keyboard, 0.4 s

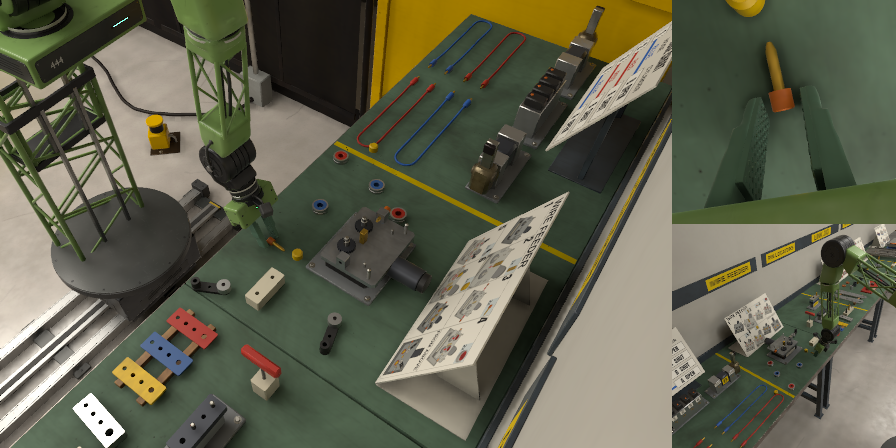R -140 1037 796, 31 92 -23, -60 0 -80, 26. Base. Camera 1040, 1 77 63, 100 -1 0

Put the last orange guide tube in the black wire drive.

> x26
